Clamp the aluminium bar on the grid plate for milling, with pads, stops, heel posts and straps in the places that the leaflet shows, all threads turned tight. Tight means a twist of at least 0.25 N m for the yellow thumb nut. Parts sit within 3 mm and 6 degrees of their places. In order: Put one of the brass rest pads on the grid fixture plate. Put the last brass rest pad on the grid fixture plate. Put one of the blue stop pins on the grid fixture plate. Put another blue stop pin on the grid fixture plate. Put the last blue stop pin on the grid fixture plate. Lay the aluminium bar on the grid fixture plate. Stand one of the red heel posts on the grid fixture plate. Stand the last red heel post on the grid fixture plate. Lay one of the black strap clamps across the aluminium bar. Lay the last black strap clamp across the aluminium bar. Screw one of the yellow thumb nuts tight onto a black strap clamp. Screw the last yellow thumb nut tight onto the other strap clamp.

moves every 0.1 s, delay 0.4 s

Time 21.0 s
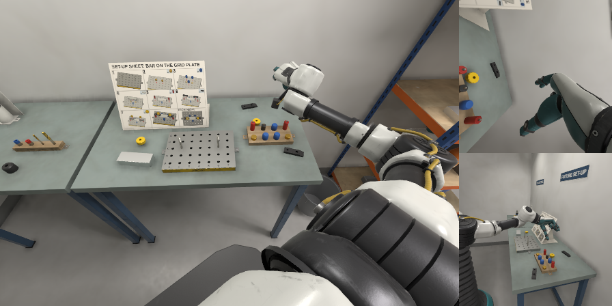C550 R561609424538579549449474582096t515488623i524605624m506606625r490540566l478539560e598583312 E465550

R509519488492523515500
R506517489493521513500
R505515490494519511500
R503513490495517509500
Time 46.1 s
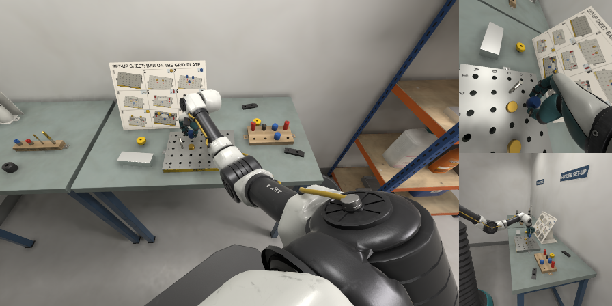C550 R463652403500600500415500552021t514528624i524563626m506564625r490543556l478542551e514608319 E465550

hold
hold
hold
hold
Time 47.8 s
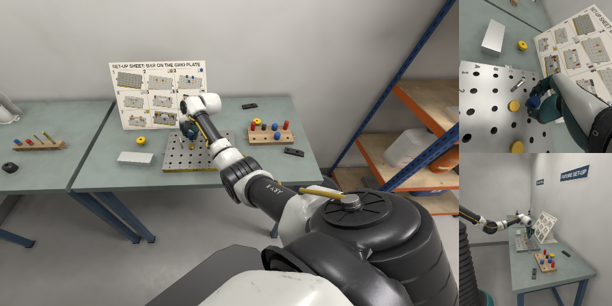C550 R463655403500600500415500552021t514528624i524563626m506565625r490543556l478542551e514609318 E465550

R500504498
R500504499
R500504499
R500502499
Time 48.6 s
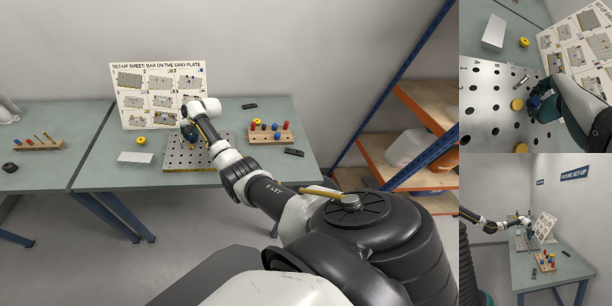C550 R463660403500600500415500552021t515528624i524564626m506565625r490543556l478542551e514608318 E465550

Rt501507498i499495499m500497499
R500498498t499500500i500500501m499500500
Rt500498500i500502500m500502500
R501496498t500496500i500504500m500504500
R502485499t501492500i500511499m501509500r500499502l500499501
R507472500i499511499m500509500r500496504l500500503
R523464501t500496500i499506499m500505500r500499505l500499503
R543465501t500499500m500501500r500499503l501498506
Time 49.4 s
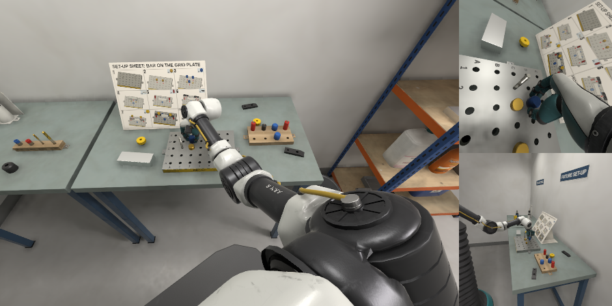C550 R463660403500600500415500552024t514527624i524565626m506566625r490543556l478542551e514608318 E465550

R558471502i500498500m500499500r500501505
R567478503499500500500l500500503
R570485503l500500502
R571489504r500500502
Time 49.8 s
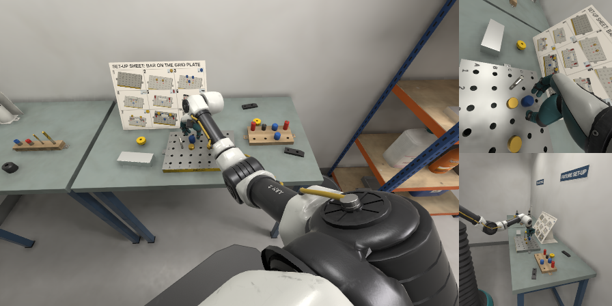C550 R467652404500600501415500552041t515519624i524576625m506575625r490540559l478541553e517610318 E465550

R571493503
R571495503r500499501l501500501
R570499503r500499501
R571501503
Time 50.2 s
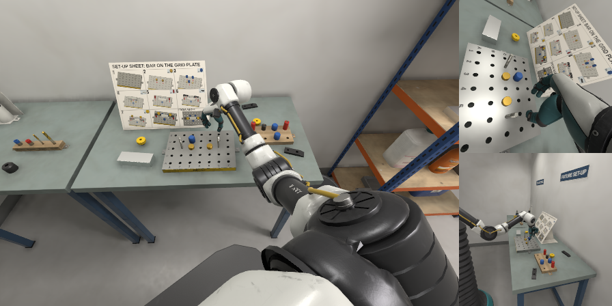C550 R491643405500600501415500552040t515519624i524574625m506574625r490541564l478540558e538612321 E465550

R570504503
R569506503
R564510503
R554513502
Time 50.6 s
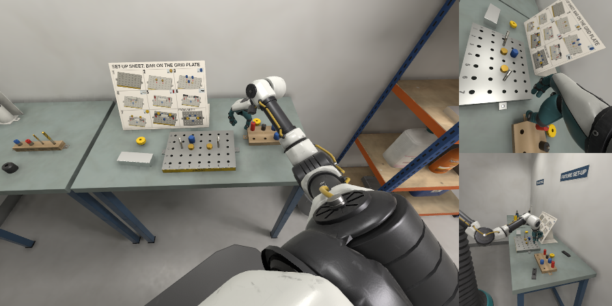C550 R520642407500600500415500552039t515519624i524574625m506574625r490541566l479539559e563606321 E465550

R540515501
R526514500
R512511500
R503508499
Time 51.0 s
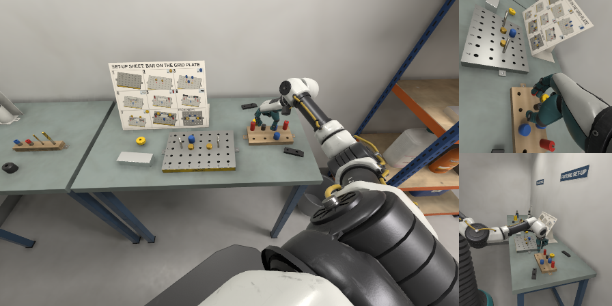C550 R546645409500600500415500552039t515519624i524574625m506574625r490540566l479539560e581596319 E465550

hold
R499501498
hold
hold
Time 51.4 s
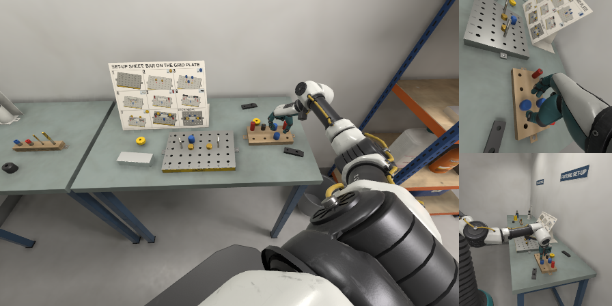C550 R559651410500600500415500552039t515519624i524574625m506574625r490540566l479539560e582594320 E465550

hold
hold
hold
hold
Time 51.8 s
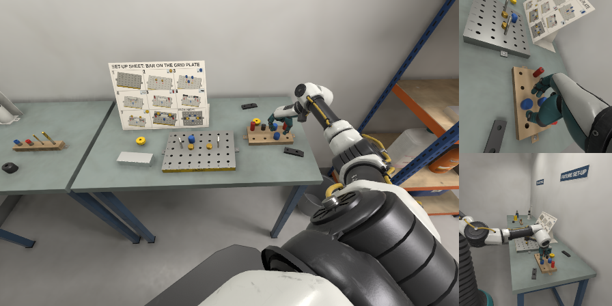C550 R559653410500600500415500552039t515519624i524574625m506574625r490540566l479539560e582594320 E465550

R498498498
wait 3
R499508498
R499517498499501501500
R499520498
R500515499500500500500
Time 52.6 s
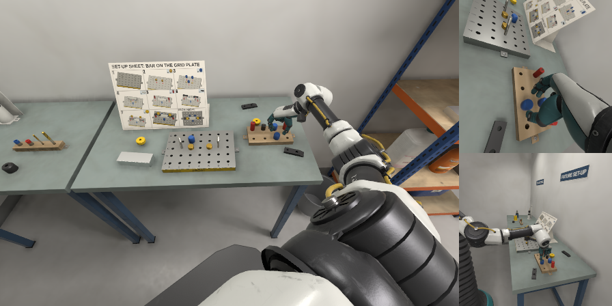C550 R559653410500600500415500552039t515519624i524574625m506574625r490540566l479539560e582595320 E465550

R499508499
hold
hold
hold
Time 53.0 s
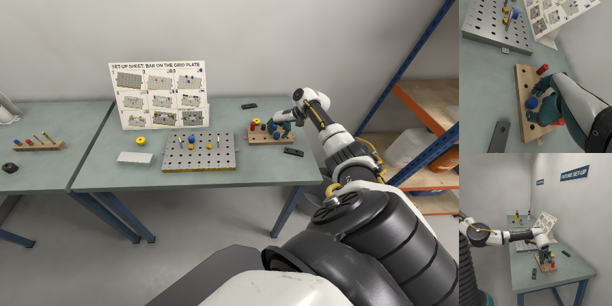C550 R558659410499600499415500553039t515519624i524574625m506574625r490540566l479539560e578597321 E465550

R500498498
hold
R501498498
hold
hold
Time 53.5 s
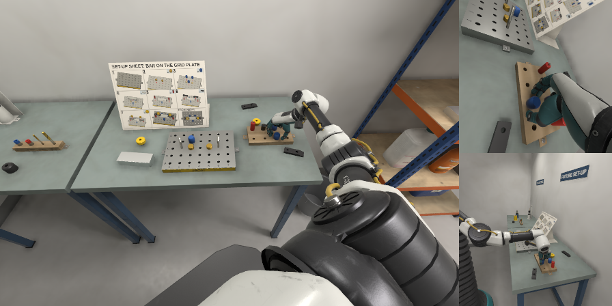C550 R558661410500600499415500552039t515519624i524574625m506574625r490540566l479539560e576598321 E465550

hold
Rt500505500i500495500m500494500
Rt500512500i500489500m500488500
Ri500489500m500488500
Rt500510500i500490500m500495500
Rt500502499i500499500m500498499
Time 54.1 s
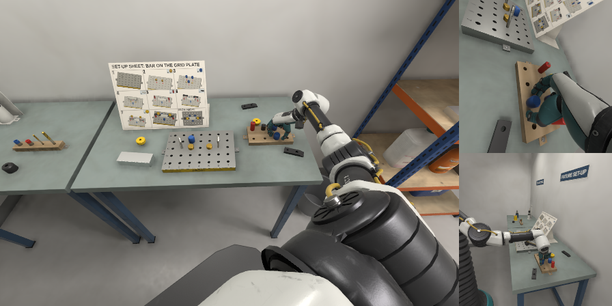C550 R559661410500600499415500552039t515520624i524574625m506574625r490540566l479539560e577597321 E465550

Rt501510497i499497498m500495497r500500498l500500498
Rt502517494i498493497m500491496r500500497
Rt502519494i498491497m500490496l501500497
R499495498t502519494i499490497m499490496r500500497
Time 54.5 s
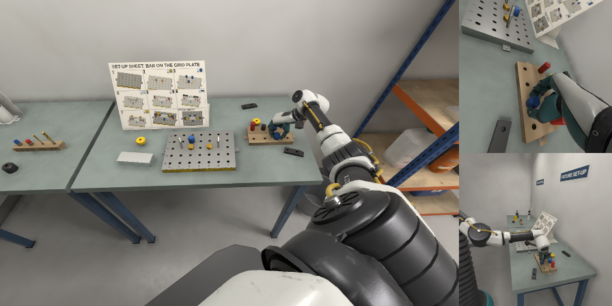C550 R559661410500600499415500552023t515527625i524564626m506565626r490540566l479539560e577597321 E465550

R499484498r500500497l501500498
R498472498500501500500l500500498
R488460495501503500500r500500497l500500498
R475456491500505500500
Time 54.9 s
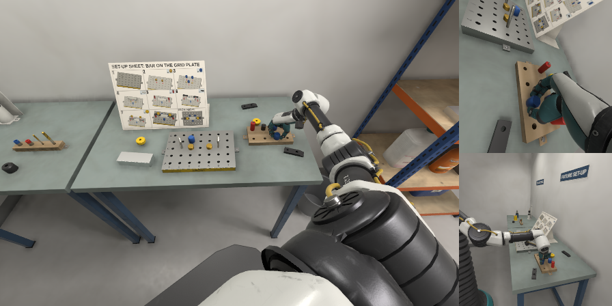C550 R559661410500600499415500552021t515529624i524565625m507565625r490540563l479539557e577597321 E465550

R458459485500506500500r500501497l500501498
R448467483500507500500
R441475481500507500500
R438479481500508500500r500501498l500501498
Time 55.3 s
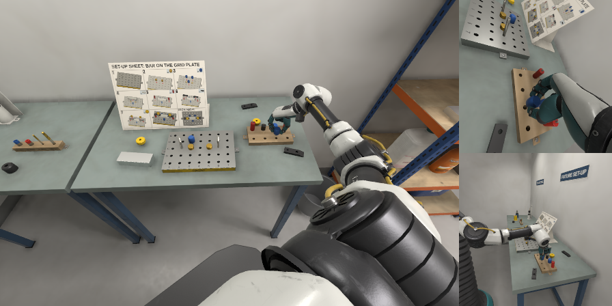C550 R556650409500600500416500555021t515529624i524564625m506564625r490540560l479540555e582595319 E465550

R438484481500508500500
R437487481500507501500
R436491480500507501500r499501499l500501499
R436494480500507500500
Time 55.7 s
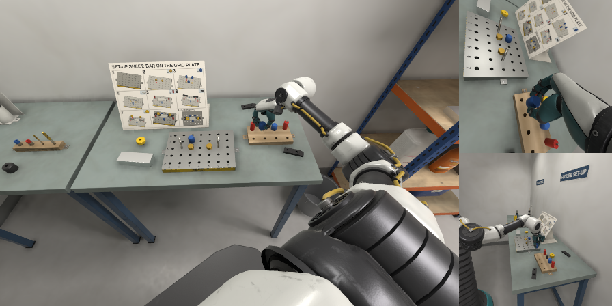C550 R536638403500600500422500562021t515529624i524564625m506564625r490541558l479541553e587595315 E465550

R437499480500507499500
R437504480500507499500
R438511481500507500500
R442518482500507500500
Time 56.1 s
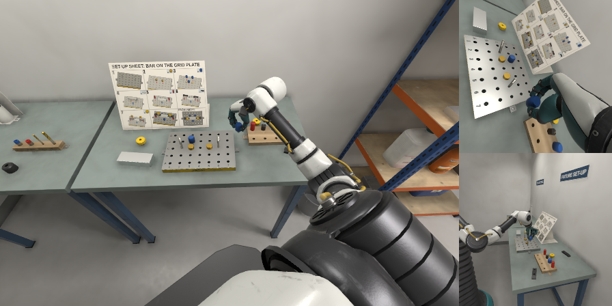C550 R511634395499600500429500570021t515529624i524564625m506564625r490542556l478542551e570610314 E465550

R454526484501506499500
R466530488501506499500
R480529492
R490524496500503500500
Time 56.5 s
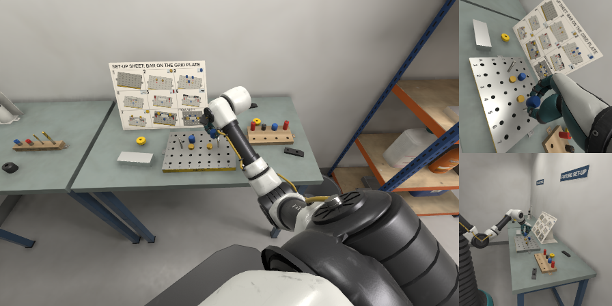C550 R487637388499600500436500577021t515529624i524564625m506564625r490542556l478542551e539623307 E465550

R498516498
R499510498
hold
R499501498
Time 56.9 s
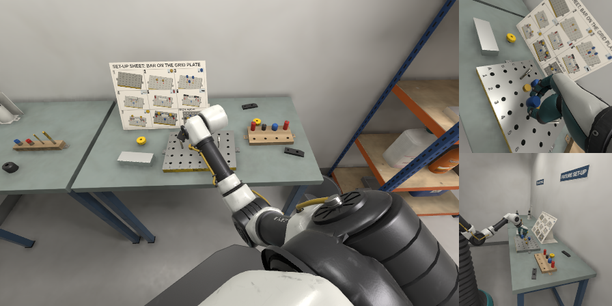C550 R475649384501600500441500581021t515529624i524564625m506564625r490542556l478542551e522626298 E465550

R500499499
hold
hold
hold
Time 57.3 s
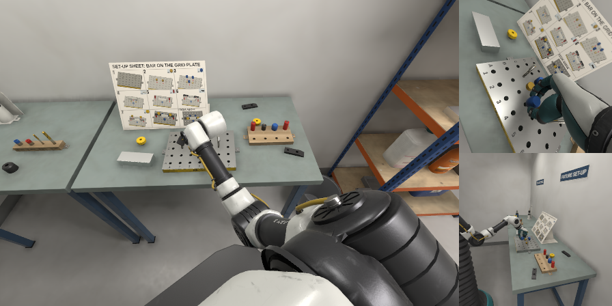C550 R474653384500600500442500582021t515529624i524564625m506564625r490542556l478542551e521627296 E465550

hold
R499500499
R499502499
R499504499
R500504499501500501500
R500504498
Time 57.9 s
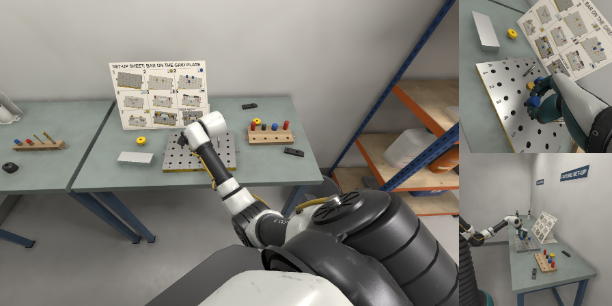C550 R474653384500600500442500582021t515529624i524564625m506564625r490542556l478542551e521627296 E465550

R500504498
R499504499
R500504499
R500504499
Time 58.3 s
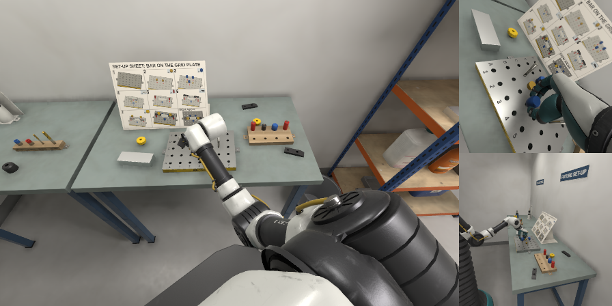C550 R474656384500600500442500582021t515529624i524564625m506564625r490542556l478542551e522627296 E465550

R500504499
R500504499t501518494i498490497r500501500
R500504498
hold
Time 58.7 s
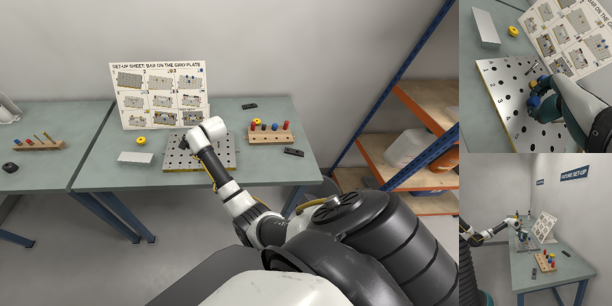C550 R474658384499600501442499582021t515529624i524564625m506564625r490542556l478542551e522627295 E465550

hold
hold
Rt500509498i499495499m500495499
R500498499t501500500i500499500m500499500
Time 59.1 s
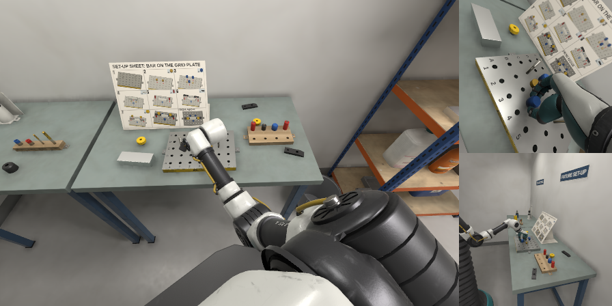C550 R474660384499600501442499582020t515529624i524564625m506564625r490543556l478542551e523627295 E465550

Rt500498500i500502500m500502500
R500496499t500496500i500504500m500504500
R501485499t500493500i500508500m500509500r500499502l500499501
R504471501500501500500t500493500i500508500r500497503l501497503
R516459507500502500500t500495500i500505500r500498506l501498506
R530458514500503499500m501501500r500499504l501499504
R547464522500504499500l500500502
R557476526499504500500r500500502l500500502
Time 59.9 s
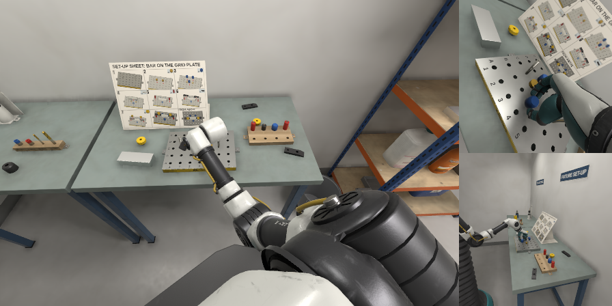C550 R475657384500600501442499582033t515523624i524571625m506571626r490542557l478542551e523627295 E465550

R562487528499504500500
R563493529500504500500r500500502
R564498529500504500500r500500502l500500502
R563501529500504500500r500500502
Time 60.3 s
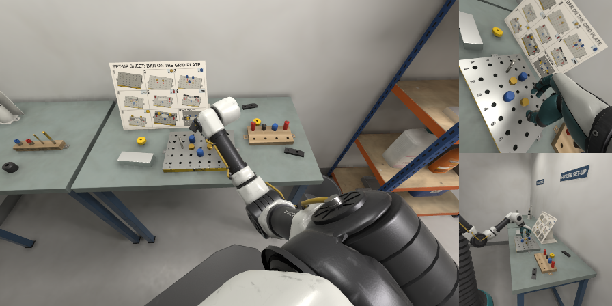C550 R488643391500600501446500584039t515520624i524574625m506574626r490541561l478540556e531625303 E465550

R563505529500504500500r500500502
R563507529501504500500l501500501
R562509528501504500500r500500501
R561511528500504499500
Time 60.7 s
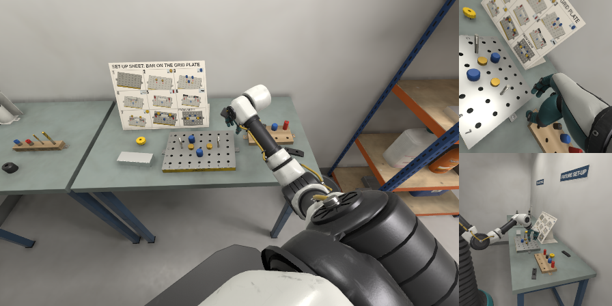C550 R513641403500600500450500587039t515519624i524574625m507574626r490540564l478540558e554618312 E465550

R556511526500504500500
R549511523500503500500
R538509517501503499500
R526508511
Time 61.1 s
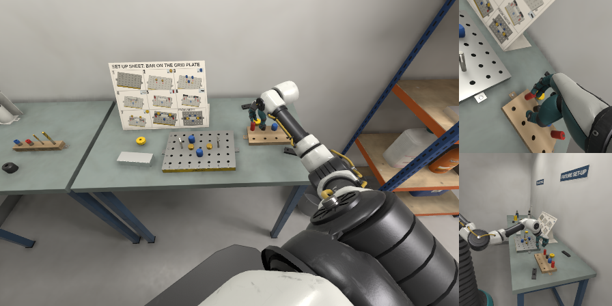C550 R538645415500600500455500589039t515519624i524574625m507574626r490540566l479539559e570607317 E465550

R514507505
R505506501
hold
R499500498
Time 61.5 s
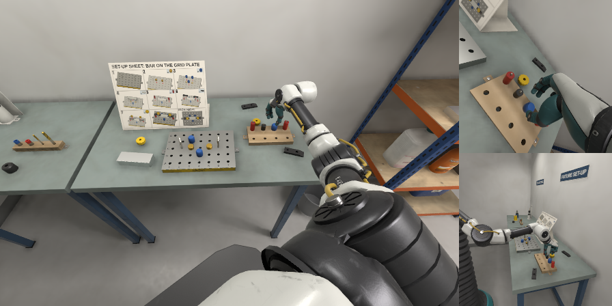C550 R556650424500600499459501591039t515519624i524574625m507574626r490540566l479540560e571601322 E465550

hold
hold
hold
hold
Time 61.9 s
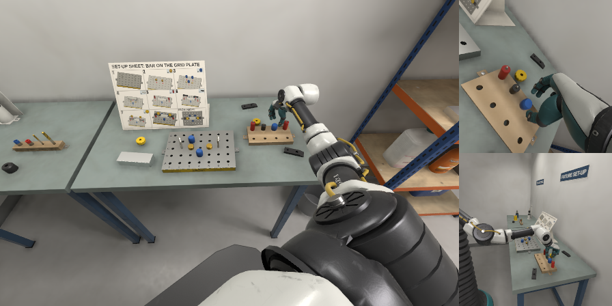C550 R559652425501600500459501591039t515519624i524574625m507574626r490540566l479540560e570600323 E465550

R498498498
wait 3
R499507498500500501500
R498516497
R498520497
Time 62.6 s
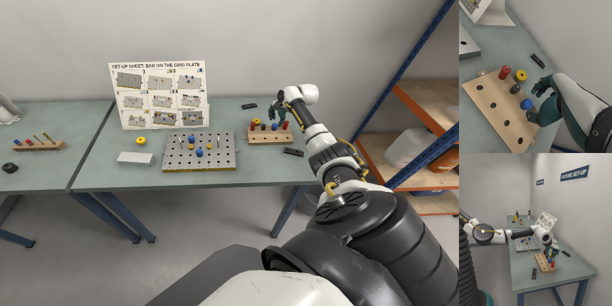C550 R558653425501600500459501591039t515519624i524574625m507574626r490540566l479540560e569600323 E465550

R498516498
R499509499
hold
hold
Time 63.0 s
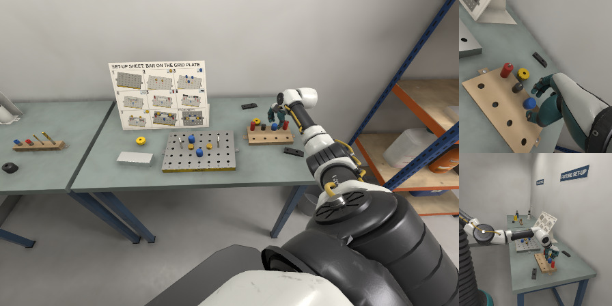C550 R558657425500600499459501591039t515519624i524574625m507574626r490540566l479540560e568601323 E465550

hold
hold
R500497498
hold
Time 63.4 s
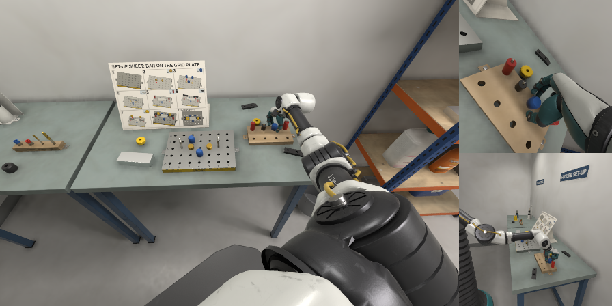C550 R558661425500600499459500591039t515519624i524574625m507574626r490540566l479540560e566602324 E465550

R500497498
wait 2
Rt500511501i500488500m500488500
Rm500487500
Rt500511500i500487500m500488500
Rt500500499i500494500m500499499
Rt501507498i499498499m499496498
Rt501515496i498496498m499492496r500500498l500500498
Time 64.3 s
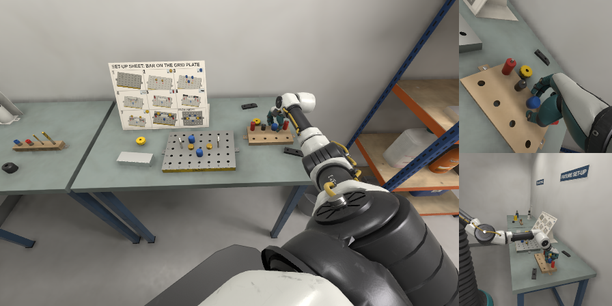C550 R558661425500600499459500591036t515521624i524572625m507572626r490540566l479540560e566602324 E465550

Rt502521494i498494497m499490496r500500497
Rt501516496i499494498m500492497l501500497
R500490498r500500497
R499476498501499500500r500500497l501501498
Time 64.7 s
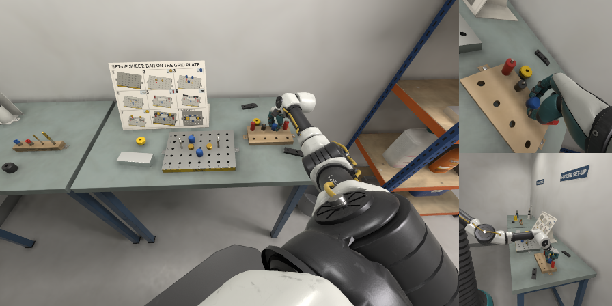C550 R558661425500600500459500591023t515525625i525563626m507565626r490540566l479540560e566602324 E465550

R493460496501494500500l500500498
R481450493500486500500r500500497l500500498
R464453489500480500500t501516496i499493498m500491497l500500498
R447465485500477500500t501518495i499492498m500490496r500501497l500501498
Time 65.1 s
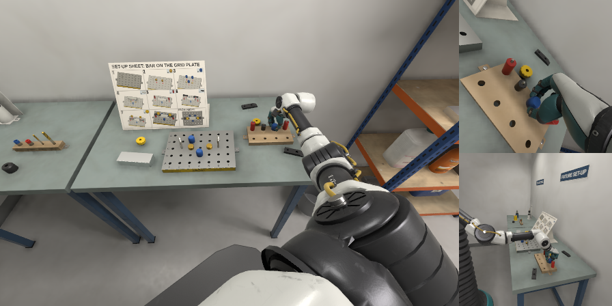C550 R558660425500600499459500591021t515528624i524563625m506565626r490540563l479540557e566601324 E465550

R435481481500476500500t501520494i498491497m499489496l500501498
R430492480499476501500t501521493m499488495r500501498l500501498
R430500481499476501500r500501498l500501498
R430505481500476501500
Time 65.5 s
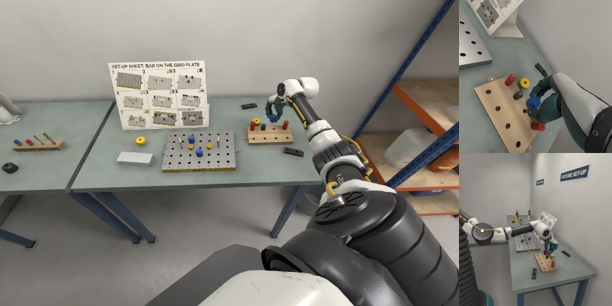C550 R553646423500600500449500586021t515528624i524563625m506565626r490540560l479540555e571598323 E465550

R431510480500476500500
R434512480500476500500r499502499
R435514481500477500500
R441514483500479500500
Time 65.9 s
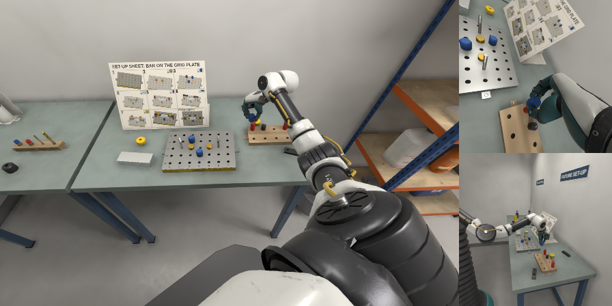C550 R525640416500600500422500562021t515528624i524563625m506564626r490541557l478541552e561603325 E465550

R452514485500483500500
R464511489500488501500
R478509492500493501500
R491507496
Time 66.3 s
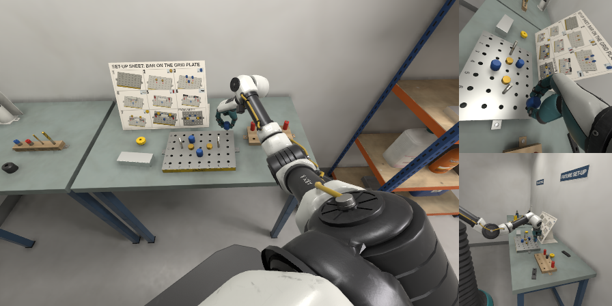C550 R499645408500600500406500533020t515528624i524563625m506564626r490543556l478542551e541606326 E465550

R499505498
hold
R500499498
hold
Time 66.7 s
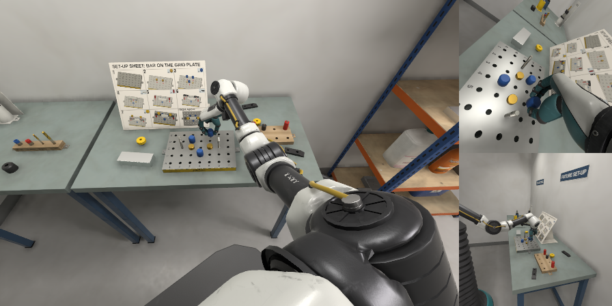C550 R484651404499600499401499515020t515528624i524563625m506564626r490543556l478542551e529604327 E465550

hold
hold
hold
R500500498501500499500t501520494
R499503497
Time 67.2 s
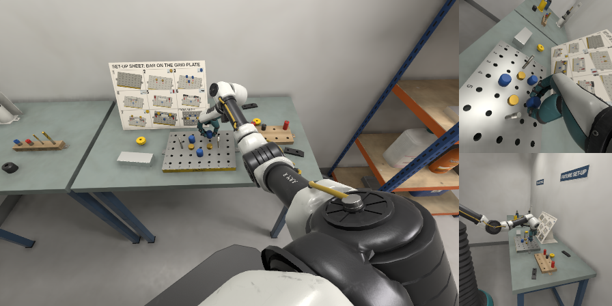C550 R483653404499600500401499515020t515528624i524563625m506564626r490543556l478542551e528604327 E465550

R499504497
R499504498
R500504498
R499504498
R500504498
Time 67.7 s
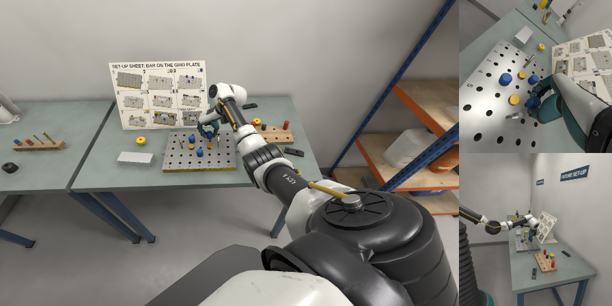C550 R483654404500600500401500515021t515528624i523563625m506564626r490543556l478542551e528605326 E465550

R500503499
R500503498
R500504498
R500504498
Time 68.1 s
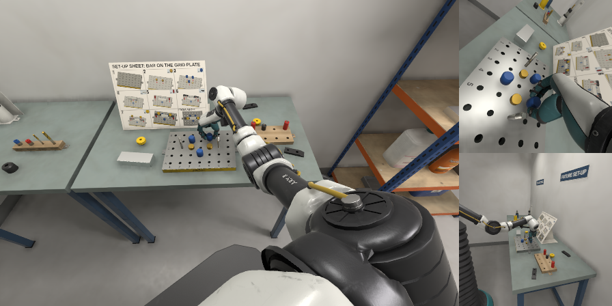C550 R483657404500600500401500515021t514528624i523563625m506564626r490543556l478542551e527605326 E465550

R500504499
hold
hold
hold
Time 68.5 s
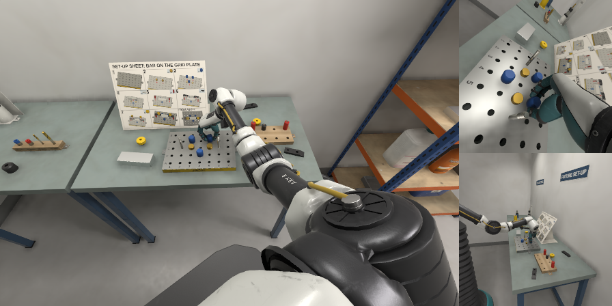C550 R483659404500600500401500515021t514528624i523563625m506564626r490543556l478542551e527605326 E465550

R500499498t500510498i499495499m500494498
R500498498t499500500i500500501m500499500
Rt500498500i500502500m500502500
R500497498t500496500i500504500m500504500
R501488498t501491499i500511499m500511499r500499502l500499501
R500476498500501500500t501479499i500523500m500521499r501496504l501497503
R497468499500507500500t501483500i500520500r500499505l500499504
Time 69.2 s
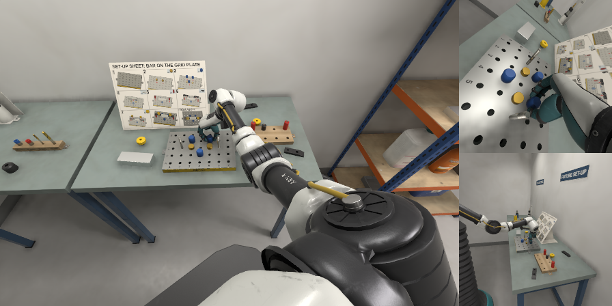C550 R483660404500600501401500515022t514527625i523563626m506565626r490543556l478542551e526604326 E465550

R492466499500514500500r500499503l500499503
R487470500500522500500r500501505l500501504
R483475501500527500500l501499504
R480478502500530500500l501499504
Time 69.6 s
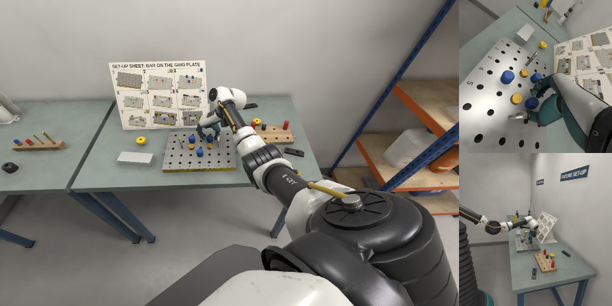C550 R483656404500600500401500515043t515517624i524575625m506576625r490542557l478540552e528605326 E465550

R478479502500532500500r500500502
R478479501500532500500
R478480501500531500500r500499501
R481483501500525500500r500499501
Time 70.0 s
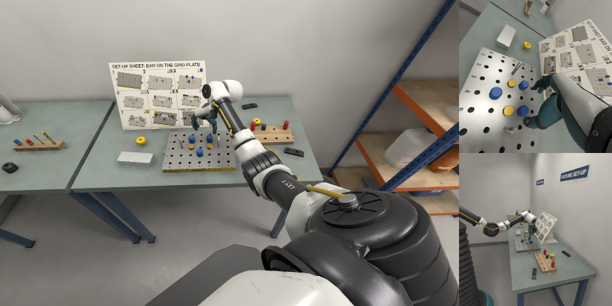C550 R479645404500600500409500541067t515506624i524587625m506588625r490541563l478540557e526609322 E465550

R484487501500517499500
R491492501500508499500
hold
hold
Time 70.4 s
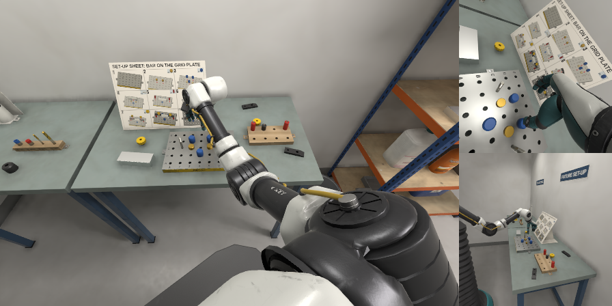C550 R470637406500600500434500575067t515506624i524587625m506588625r490541565l479539559e516610318 E465550

R500498498501500500500
hold
hold
B501504505
